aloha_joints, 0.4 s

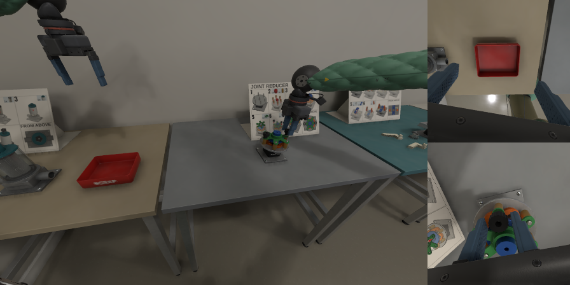R joints 124 43 -120 109 -69 77 127, 736 -200 133, 1 0 -100, -94 -33 -1, 35. L joints 2 115 19 112 121 -98 35, 555 523 343, 0 1 -100, 11 -99 -1, 110. Torso joints 555. Base. Camera 146 19 451, 80 15 -58, 19 -98 0
[0.033, 2.010, 0.333, 1.963, 2.110, -1.707, 0.608, 1.00, 2.162, 0.758, -2.100, 1.896, -1.212, 1.348, 2.225, 0.31, 0.555, 0.000, 0.000, 0.000]

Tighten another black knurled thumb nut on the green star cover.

[0.032, 2.010, 0.333, 1.962, 2.110, -1.707, 0.608, 1.00, 2.096, 0.784, -2.012, 1.894, -1.251, 1.401, 1.372, 0.31, 0.555, 0.000, 0.000, 0.000]
